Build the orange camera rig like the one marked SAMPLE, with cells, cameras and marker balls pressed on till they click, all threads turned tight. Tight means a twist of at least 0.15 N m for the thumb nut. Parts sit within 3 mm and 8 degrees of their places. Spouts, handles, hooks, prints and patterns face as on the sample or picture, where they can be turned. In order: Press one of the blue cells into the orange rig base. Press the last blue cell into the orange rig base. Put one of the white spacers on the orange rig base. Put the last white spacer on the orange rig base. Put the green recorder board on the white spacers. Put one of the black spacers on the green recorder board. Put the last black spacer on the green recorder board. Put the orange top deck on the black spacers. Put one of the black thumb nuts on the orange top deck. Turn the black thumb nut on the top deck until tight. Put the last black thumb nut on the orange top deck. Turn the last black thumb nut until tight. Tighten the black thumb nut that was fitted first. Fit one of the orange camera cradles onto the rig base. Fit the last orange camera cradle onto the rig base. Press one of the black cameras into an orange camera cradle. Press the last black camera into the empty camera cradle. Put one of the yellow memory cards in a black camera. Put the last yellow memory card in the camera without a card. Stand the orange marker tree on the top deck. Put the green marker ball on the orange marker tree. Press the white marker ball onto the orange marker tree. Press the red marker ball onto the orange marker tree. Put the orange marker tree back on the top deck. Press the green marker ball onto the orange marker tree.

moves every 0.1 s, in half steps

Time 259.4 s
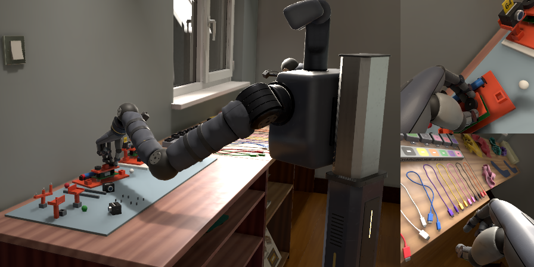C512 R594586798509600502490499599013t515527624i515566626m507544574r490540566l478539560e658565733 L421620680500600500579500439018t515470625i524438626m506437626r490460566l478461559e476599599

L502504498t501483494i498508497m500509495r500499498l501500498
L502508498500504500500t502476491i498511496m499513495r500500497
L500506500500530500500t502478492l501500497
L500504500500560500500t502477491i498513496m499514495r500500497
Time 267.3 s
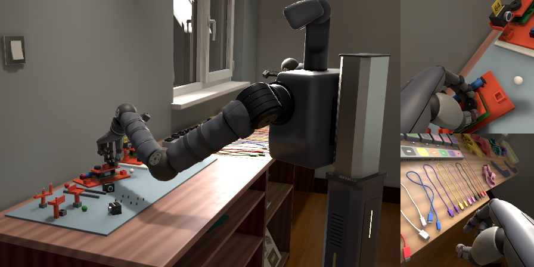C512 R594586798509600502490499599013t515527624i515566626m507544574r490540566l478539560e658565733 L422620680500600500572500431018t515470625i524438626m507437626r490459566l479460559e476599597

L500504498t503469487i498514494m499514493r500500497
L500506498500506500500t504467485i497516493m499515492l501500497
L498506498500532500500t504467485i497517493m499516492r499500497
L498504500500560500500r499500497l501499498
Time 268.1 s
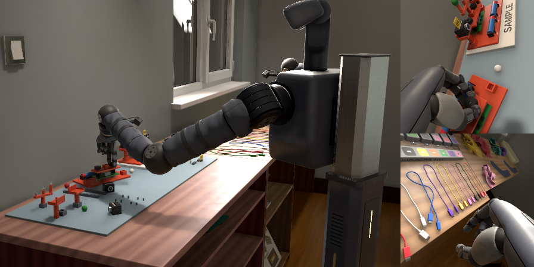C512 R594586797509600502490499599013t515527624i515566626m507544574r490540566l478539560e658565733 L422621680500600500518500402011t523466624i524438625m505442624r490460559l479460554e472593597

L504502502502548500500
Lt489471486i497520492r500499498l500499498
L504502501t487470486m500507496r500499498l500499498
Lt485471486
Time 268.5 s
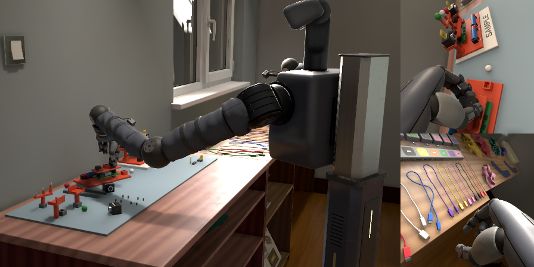C512 R594586797509600502490499599013t515527624i515566626m507544574r490540566l478539560e658565733 L422621680499600501498501400010t526465623i524437625m505444623r490458556l478459551e471590600

Lt491477491i498515495m500505498
L502500500t496492498i499505499m501502499r500500501l500500501
L500500500t500501500i500499500m501499500l500501501
L500500500t500502500i500498500m500498500
Lt499503500i500497500m500497500
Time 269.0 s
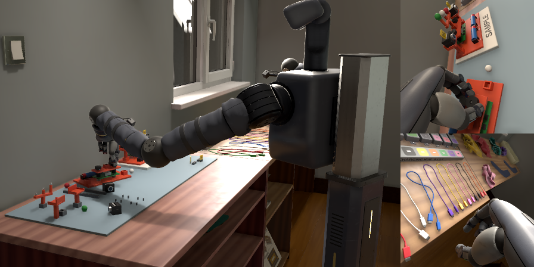C512 R594586798509600502490499599013t515527624i515566626m507544574r490540566l478539560e658565733 L421621680500600501498501400013t529467623i524435626m505442624r490458557l478459552e471590600

Lt498504500i500496500m500495500
L502498500500500500500t492508501i500493500m501489501r500501504l501501503
L502488500t490507501i500493500m501487502
L500476500500496500500t491505501i500497500m501490502
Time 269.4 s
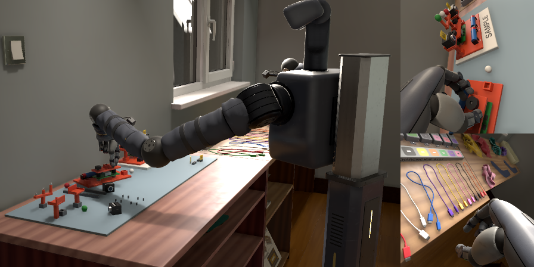C512 R594586798509600502490499599013t515527624i515566626m507544574r490540566l478539560e658565733 L422619680500600501498501400030t520475624i524428625m506431625r490459560l478460555e471590600

L496462498500486502500t494502500i500502500m500497501r500500502l500500502
L493456493500472500500m500501500r500500502
L490460487500454500500t498500500l500500502
L486468482500440500500r500500502
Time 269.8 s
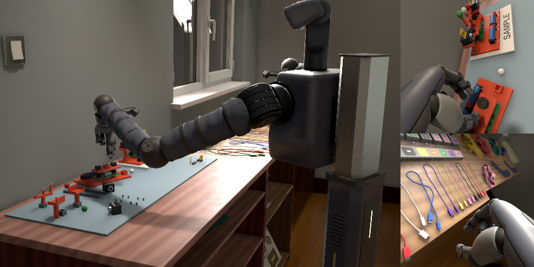C512 R594586798509600502490499599013t515527624i515566626m507544574r490540566l478539560e658565733 L420612679499600500518500402030t516476624i524431625m506430625r490459562l478460556e470589597

L484474482500430500500r500500502l501500502
L482478482500424500500r500500502
L484488482500422500500r500500502l500500502
L484500482500422500500r500500502l500500501
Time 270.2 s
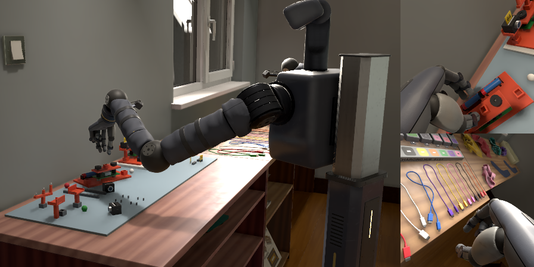C512 R594586798509600502490499599013t515527624i515566626m507544574r490540566l478539560e658565733 L416608674499600500571500429030t515476624i524431625m506430625r490459565l478460559e471592594

L484514482500424498500
L482524482500424498500l501501501
L484532482500424500500
L486532484500428500500
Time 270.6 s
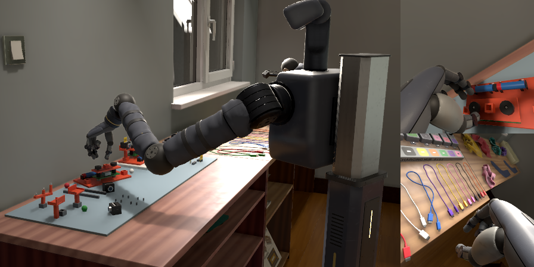C512 R594586798509600502490499599013t515527624i515566626m507544574r490540566l478539560e658565733 L413613670500600500597500478030t515476624i524431625m506430625r490459566l479461560e473595598

L488530486500442500500
L491526489498456500500
L495516493498476500500
L498504500500492500500
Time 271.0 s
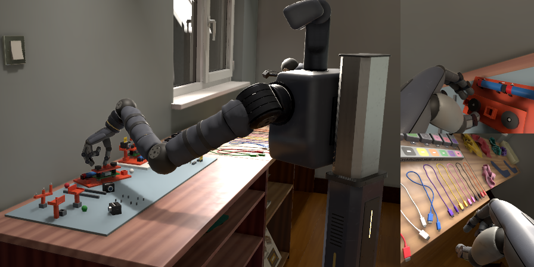C512 R594586798509600502490499599013t515527624i515566626m507544574r490540566l478539560e658565733 L411617668500600500600500504030t515476624i524431625m506431625r490459566l479461560e475596603

hold
hold
L500504498
L500510500
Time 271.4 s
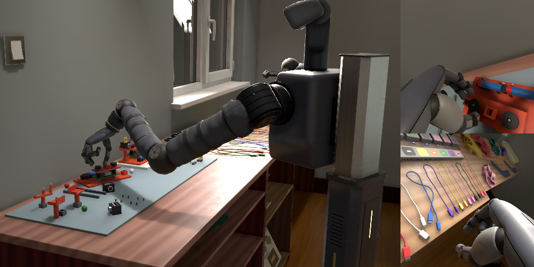C512 R594586798509600502490499599013t515527624i515566626m507544574r490540566l478539560e658565733 L411617668500600500600500504030t515476624i524431625m506431625r490459566l479461560e475596603

L500516500
L502518500
hold
hold
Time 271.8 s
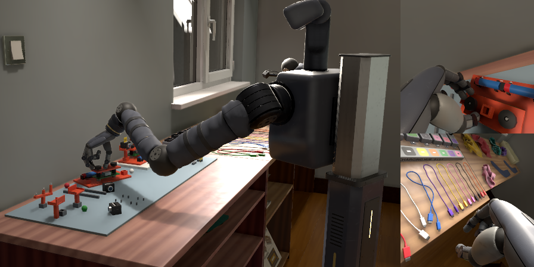C512 R594586798509600502490499599013t515527624i515566626m507544574r490540566l478539560e658565733 L411620668500600500600500504030t515476624i524431625m506431625r490459566l479461560e476597603

L500500500
hold
Lt500496500i500505500m500504500
L500500498500498500500t500495500m500505500
Lt499495500i500506500m500505500
L500500500t499495500i500506500m500505500
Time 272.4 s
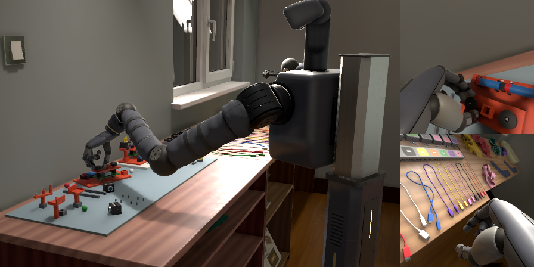C512 R594586798509600502490499599013t515527624i515566626m507544574r490540566l478539560e658565733 L411620668500600500600500505020t515471625i524436626m506436625r490459566l479461560e476597603

Lt500496500i500501500m500505500
Lt500501500m500505500
Lt501493498i499506499m500503499l500500499
L500504500t502481494i498512497m500508496r500500497l500500498
L500508500500504500500t503470488i497517494m499513493l501500497
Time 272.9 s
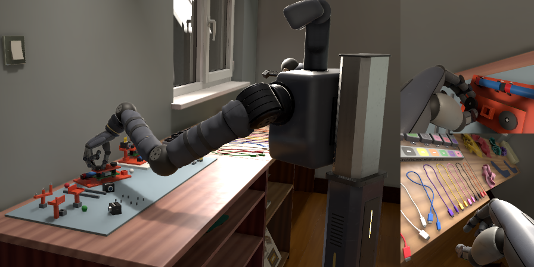C512 R594586797509600502490499599013t515527624i515566626m507544574r490540566l478539560e658565733 L411621668500600500600500505016t514469624i524438626m506439625r490460565l479461559e476597603

L502508500500524500500r500500497
L502506500498546500500t505469487i497517494m499513494r500500497l501499497
L500506500498556500500t505469486i497518493m500513494r500500497
L500506498500560500500t503469486r500500497l500500498
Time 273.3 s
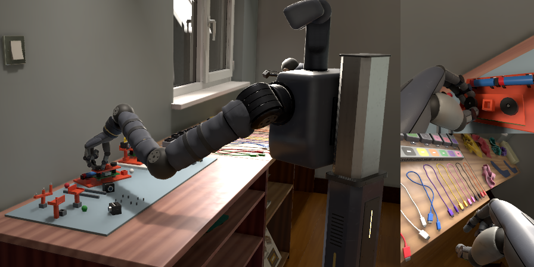C512 R594586797509600502490499599013t515527624i515566626m507544574r490540566l478539560e658565733 L411621668499600499596500473013t518467624i524437626m505440624r490460561l479460555e475598597

L500506500500560498500i497519492r500500497l500500498
L500506502500560498500t498470486l500500498
L502506502500560500500i497520492m500510495r500499497l500499498
L502504502502556500500t493470487m500508496l500499498
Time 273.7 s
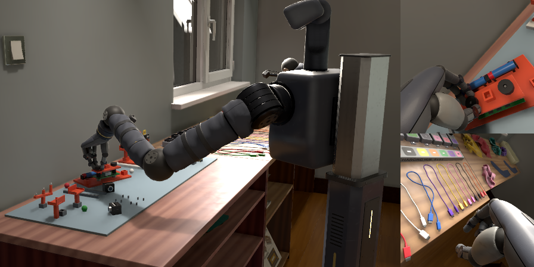C512 R594586797509600502490499599013t515527624i515566626m507544574r490540566l478539560e658565733 L411621667499600500577501436011t524466623i522436626m505443623r491459558l479460553e473597589

L504504502500536498500
L503504504500516498500t489472487i499522492r499499499l500499499
hold
Lt487472487r499499499l500499499
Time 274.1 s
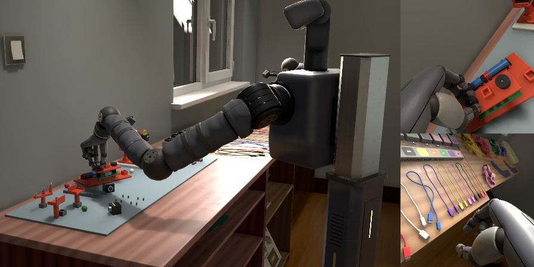C512 R594586797509600502490499599013t515527624i515566626m507544574r490540566l478539560e658565733 L411621668499600500570501429010t524465623i525437626m505443623r490458557l478459551e472596588

L504504502t495479492i497516495m501505498r500499499
L502502500t497493498i498505499m500502499r501500500
L500500498500500500500t501501500i499499500m500499500r500501501l500501501
Lt500502500i499498500m500498500
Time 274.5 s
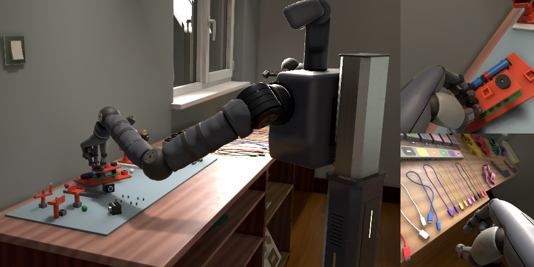C512 R594586798509600502490499599013t515527624i515566626m507544574r490540566l478539560e658565733 L411621667499600501570501429013t525467624i524435626m504442624r490459557l478459551e472596588

L500500500t500503500i499497500m500497500
Lt499504500i500496500m500496500
Lt494507500i500495499m501491500r500500502l501501503
L501492504t493506501m501490501r500501506
